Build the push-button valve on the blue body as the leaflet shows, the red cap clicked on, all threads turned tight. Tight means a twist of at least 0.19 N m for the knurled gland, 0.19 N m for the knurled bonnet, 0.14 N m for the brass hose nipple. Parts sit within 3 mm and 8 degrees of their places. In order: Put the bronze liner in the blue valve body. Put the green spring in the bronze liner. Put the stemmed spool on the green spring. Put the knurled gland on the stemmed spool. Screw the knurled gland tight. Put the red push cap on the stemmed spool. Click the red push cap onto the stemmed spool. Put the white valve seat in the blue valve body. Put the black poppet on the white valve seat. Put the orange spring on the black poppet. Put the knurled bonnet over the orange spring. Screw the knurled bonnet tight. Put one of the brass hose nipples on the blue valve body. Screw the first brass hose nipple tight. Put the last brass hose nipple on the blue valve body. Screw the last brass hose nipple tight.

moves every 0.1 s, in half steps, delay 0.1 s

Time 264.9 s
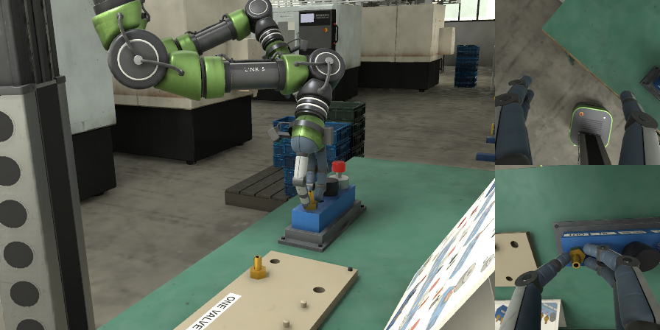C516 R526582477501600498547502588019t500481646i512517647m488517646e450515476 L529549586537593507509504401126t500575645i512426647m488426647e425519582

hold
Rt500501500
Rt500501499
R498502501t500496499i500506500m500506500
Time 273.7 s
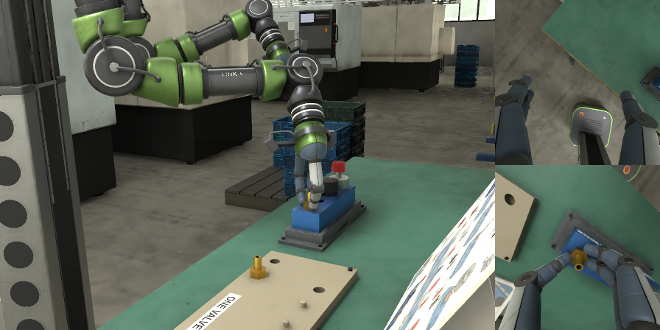C516 R527584476501600499489501599016t500484644i512518645m488516646e440518475 L529549586537593507509504401126t500575645i512426647m488426647e425519582

R496496499502534499500
R495496498502534499500
R495496498502534499500
R496496499500528500500
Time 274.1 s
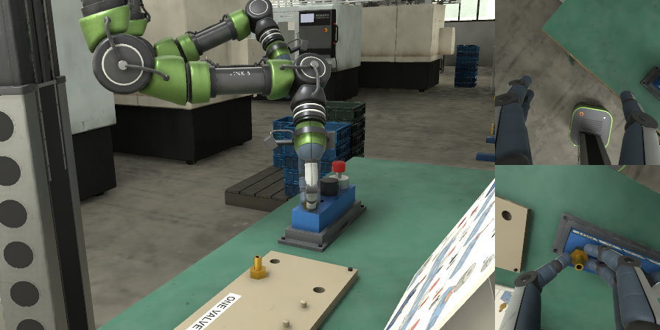C516 R527584476502600499512500599016t500484644i512518645m488515645e444517475 L529549586537593507509504401126t500575645i512426647m488426647e425519582

R496496499500522500500
R496496499500516500500
R496496499500512500500
R496496499500512500500
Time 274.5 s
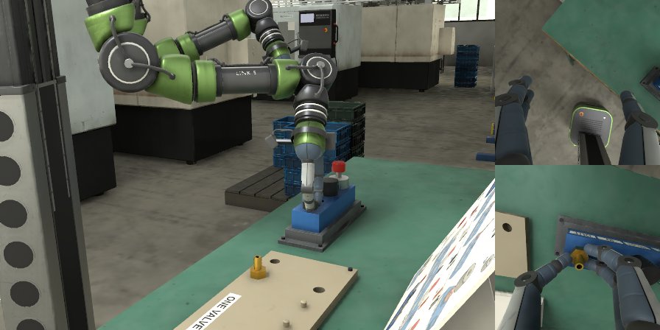C516 R527584476501600499525501597015t500484644i512518645m488515645e446516476 L529549586537593507509504401126t500575645i512426647m488426647e425519582

R497498499500500500500
hold
hold
hold
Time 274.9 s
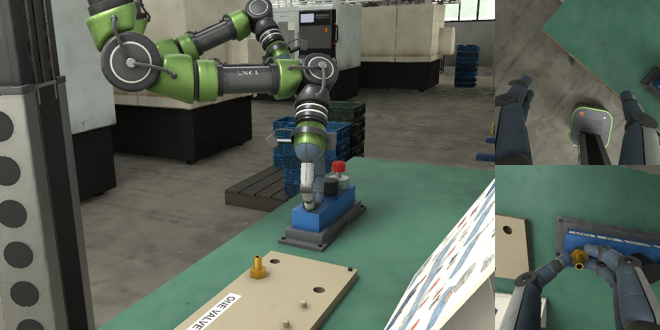C516 R527584476501600499526501597015t500484644i512518645m488515645e447516476 L529549586537593507509504401126t500575645i512426647m488426647e425519582

hold
R495496498503508501500t500522489i500479491m500482492
R493496498503516501500
R493496498503522501500
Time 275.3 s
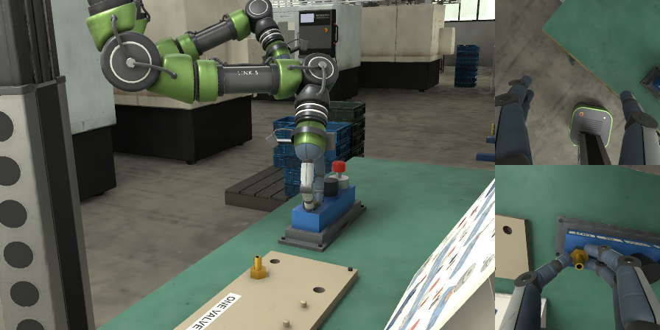C516 R527584476501600500530500595015t500484643i512518645m488515645e447516476 L529549586537593507509504401126t500575645i512426647m488426647e425519582

R493496498501522502500
R493496498501516502500
hold
hold
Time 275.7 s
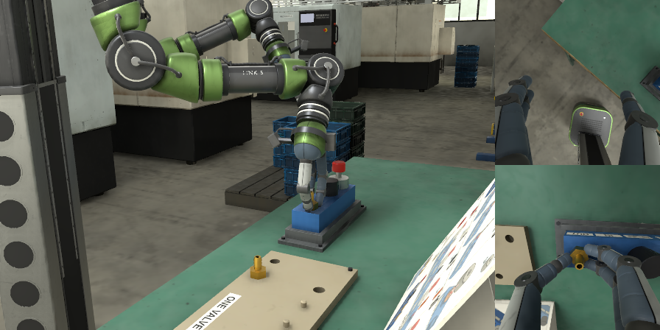C516 R527584476500600500539500592015t500484643i512518645m488515645e449516476 L529549586537593507509504401126t500575645i512426647m488426647e425519582

hold
R497498499500500500500
hold
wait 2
R497498499
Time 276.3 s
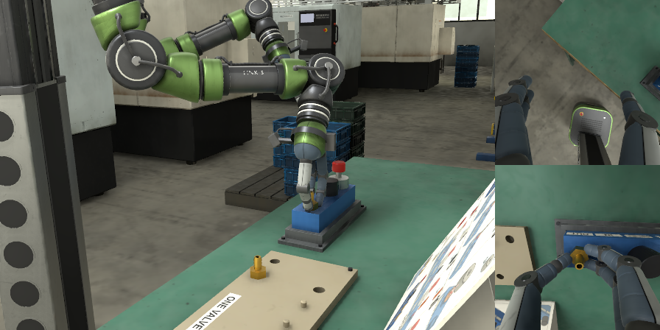C516 R527584476500600499539501592015t500484643i512518645m488515645e449515476 L529549586537593507509504401126t500575645i512426647m488426647e425519582

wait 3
Rt500515493i500485494m500487494
Rt500505499i500495499m500496499
Rt500499500i500501500m500501500
Rt500498500i500502500m500502500
Rt500497500i500503500m500503500
hold
Rt500498500
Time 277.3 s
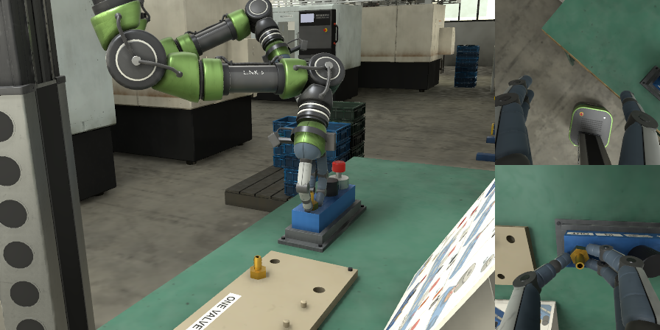C516 R527584475500600499539501592021t500482644i512521646m488518646e449515476 L529549586537593507509504401126t500575645i512426647m488426647e425519582

R498500501
R498496501
R496484499502500495500
R494468500502500489500
R491456499500500483500i500499500
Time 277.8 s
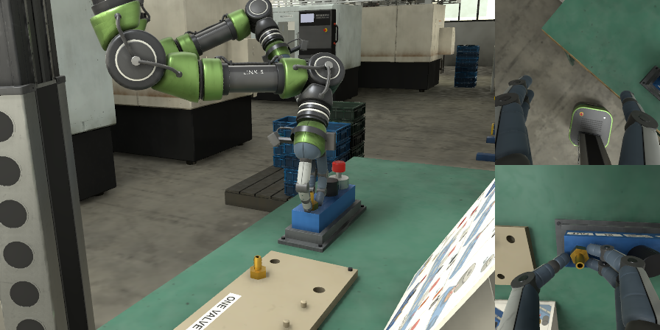C516 R527583476501600500539500592024t500480644i512522646m488519646e449516476 L529549586537593507509504401126t500575645i512426647m488426647e425519582

R494448500500500481500t500499500i500499500m500502500
R494448500500500481500t500497501i500501500m500503500
R496454499500500483500m500504500
R497472499t500497502i500502501m500503501
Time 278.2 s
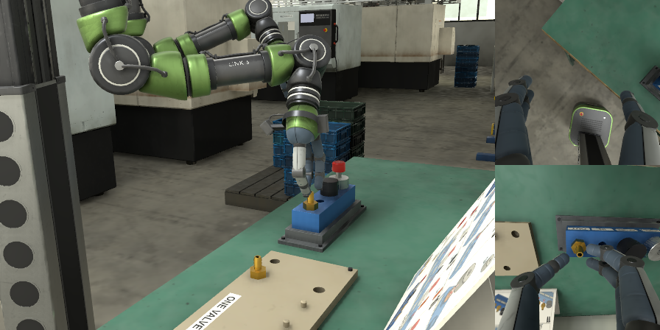C516 R526575476511599500539495592025t500479644i512521646m488520646e442517474 L529549586537593507509504401126t500575645i512426647m488426647e425519582

Rt500498501
R500496500
hold
hold
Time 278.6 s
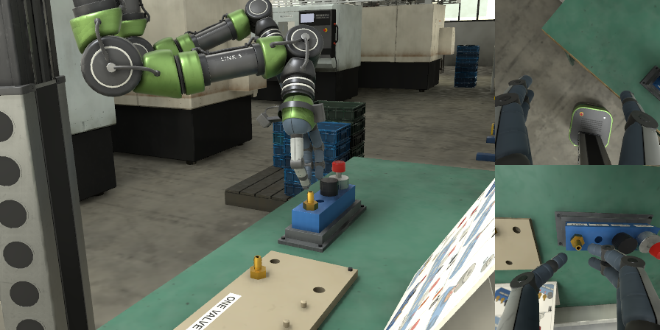C516 R526571475516599500539493592031t500476646i512524647m488524647e439518474 L529549586537593507509504401126t500575645i512426647m488426647e425519582

hold
R495498498t500499500
R490502489500494500500t500498500i500502500m500502500
R483504476497488499500
R471508459496478499500
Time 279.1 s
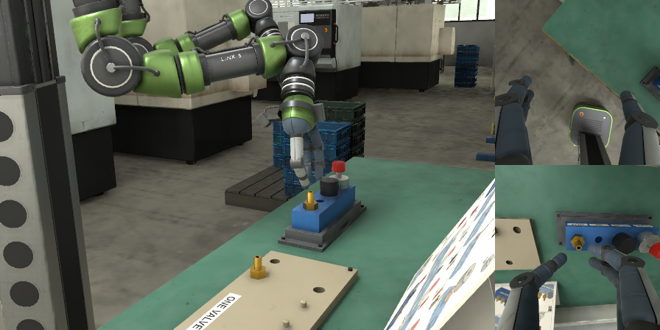C516 R526571475516599500538493592031t500475646i512524647m488524647e439518474 L529549586537593507509504401126t500575645i512426647m488426647e425519582

R462510445492470501500
R455512435490464501500
R453512430490462501500
R452512428490460501500
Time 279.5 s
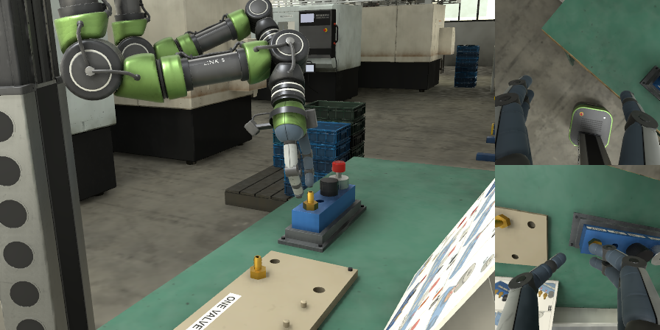C516 R520573467515599499523497597034t500474646i512525647m488525647e430519472 L529549586537593507509504401126t500575645i512426647m488426647e425519582

R452512428490460501500
R453514430490460501500
R453514430490460501500
R450514428490460501500
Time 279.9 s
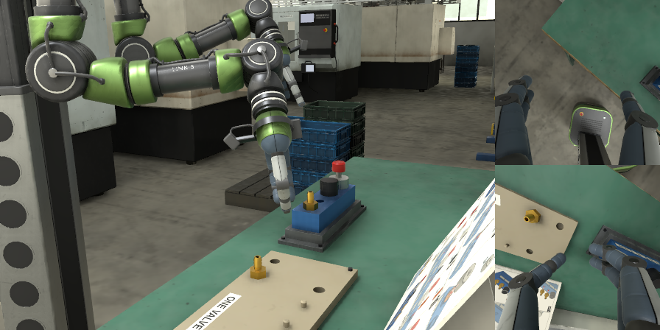C516 R511576452514599497495503600034t500474646i512525647m488525647e414519471 L529549586537593507509504401126t500575645i512426647m488426647e425519582

R450512428491462503500
R453512431491464503500
R458512438491466503500
R466510450492472501500
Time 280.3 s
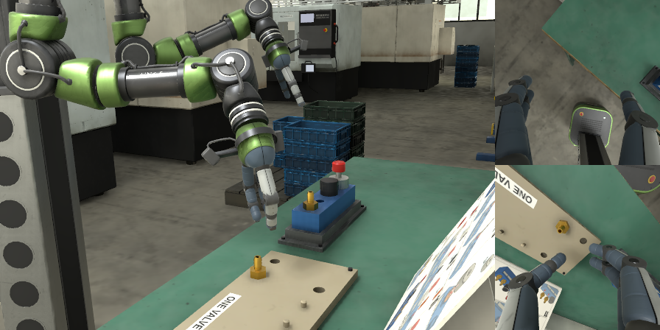C516 R504578441513599496475508596034t500474646i512525647m488525647e407518473 L529549586537593507509504401126t500575645i512426647m488426647e425519582

R475506464494480500500
R485502480496488499500
hold
hold
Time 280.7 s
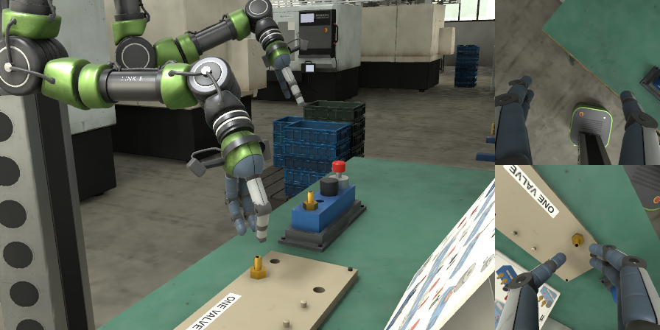C516 R499579434513599494461511591034t500474646i512525647m488525647e402516477 L529549586537593507509504401126t500575645i512426647m488426647e426519582

hold
R501512497504500507500
R506524494506500513500
R510538492511502520500
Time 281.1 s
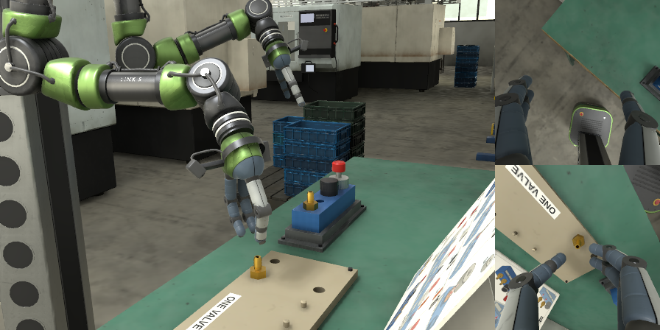C516 R499581433511599495460510591034t500474646i512525647m488525647e403517477 L529549586537593507509504401126t500575645i512426647m488426647e426519582

R510544492510502522500
R504548494508502516500
R501548497
R498542501
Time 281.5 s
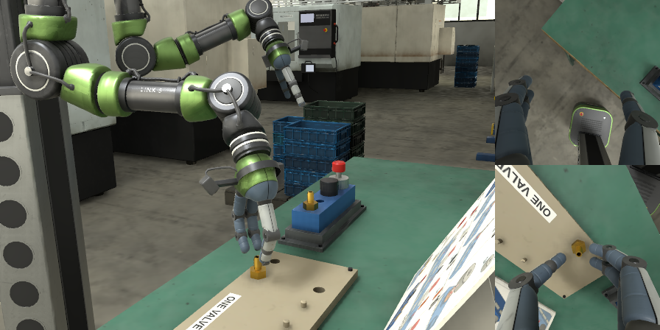C516 R501590432500600500461500592034t500474646i512525647m488525647e413518474 L529549586537593507509504401126t500575645i512426647m488426647e426519582

R496532501
R496522501
R498514501
R500510500
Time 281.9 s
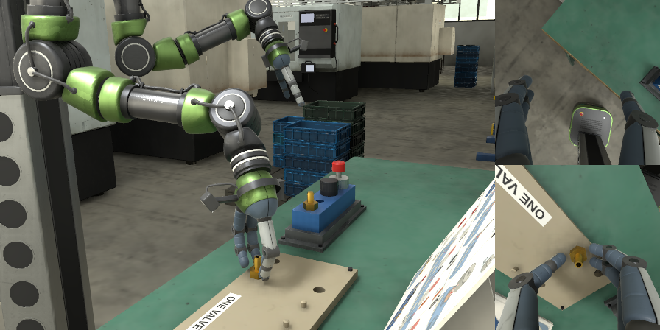C516 R500594432500600500461500592034t500474646i512525647m488525647e413519474 L529549586537593507509504401126t500575645i512426647m488426647e425519582

hold
R498504501
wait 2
Rt500504500i500495500m500495500
Rt500505500
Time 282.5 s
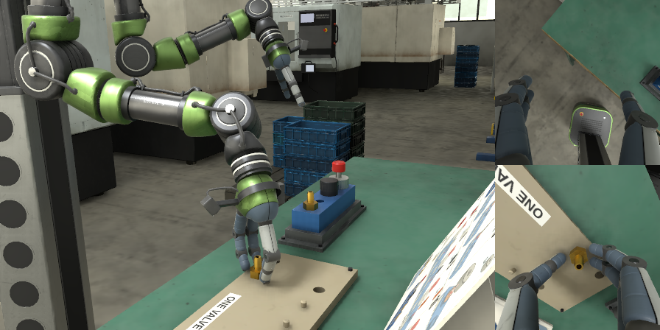C516 R501596433500600500461500592034t500474646i512525647m488525647e414519474 L529549586537593507509504401126t500575645i512426647m488426647e425519582

Rt500505500i500495500m500495500
Rt500505500i500495500m500495500
Rt500505500i500495500m500495500
Rt500505500i500495500m500494500
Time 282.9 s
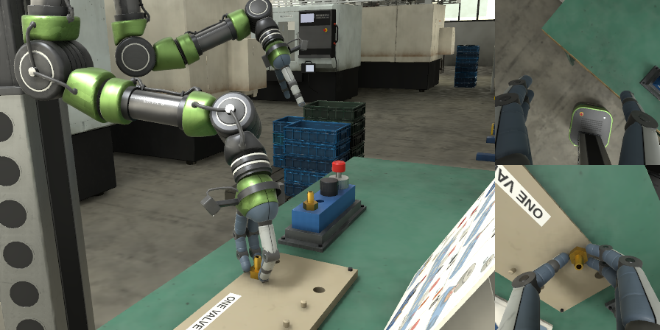C516 R501596433500600500461500592023t500480646i512520647m488520647e414519474 L529549586537593507509504401126t500575645i512426647m488426647e426519582

Rt500501500i500499500m500499500
Rt500504498i500496498m500497498
Rt500509496i500493497m500494497
Rt500512496i500491497m500492497
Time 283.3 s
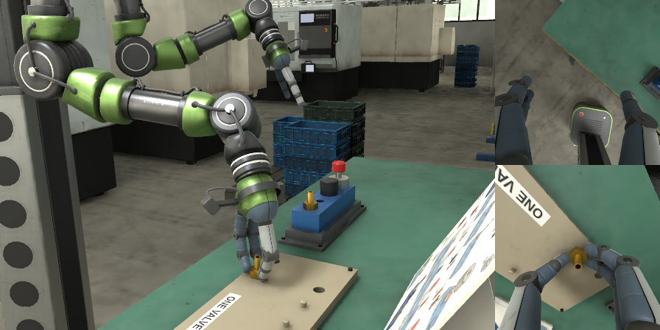C516 R501596433500600500461500592019t500481645i512518647m488518646e414519474 L529549586537593507509504401126t500575645i512426647m488426647e426519582

R497496499t500511496
R497486499500498500500
R498472501500496500500t500509497i500491497
R501456504500490500500
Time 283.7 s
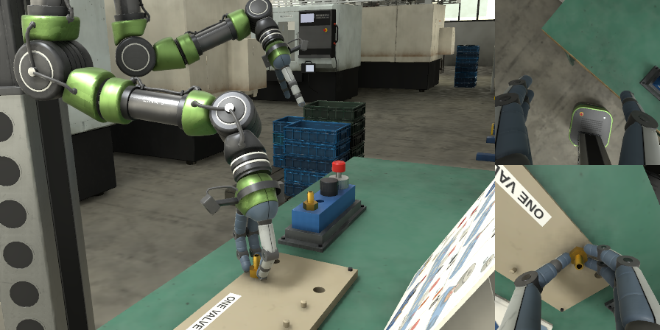C516 R500594432500600500460500592018t500483645i512518647m488517646e413519474 L529549586537593507509504401126t500575645i512426647m488426647e425519582

R505442509500480500500
R512430523500468500500
R522424539500460500500
R532426557500456500500
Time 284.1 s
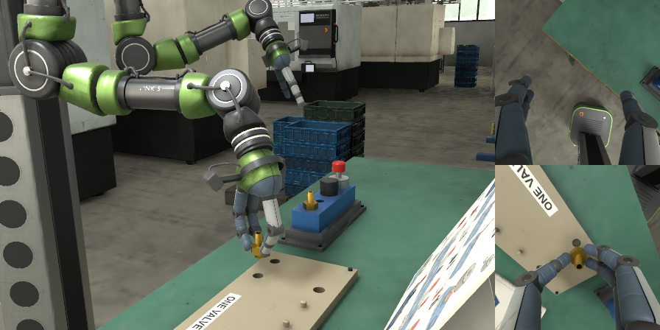C516 R503583436500600500445500584018t500482645i512518647m488517646e410518475 L529549586537593507509504401126t500575645i512426647m488426647e425519582

R540434567502456499500
R543446576502456499500
R546456579502456499500
R548466583500454500500
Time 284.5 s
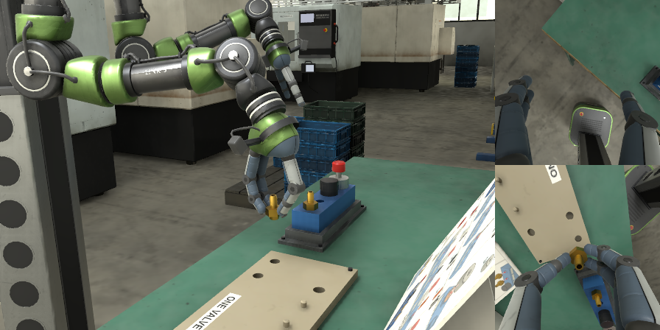C516 R510573448500600500425500566018t500482645i512518647m488517646e411518473 L529549586537593507509504401126t500575645i512426647m488426647e426519582

R551474586502454499500
R551482588502454499500
R551488588502456499500
R551494588502456499500
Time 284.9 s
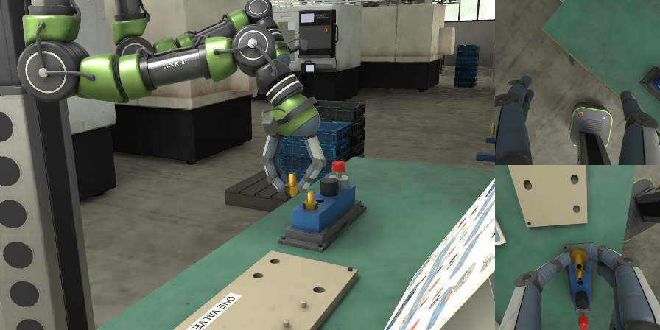C516 R519569464500600500410500543018t500482645i512518647m488517646e417519471 L529549586537593507509504401126t500575645i512426647m488426647e425519582

R551500588502456499500
R548510585502456499500
R544518580500458500500
R537524565502464499500
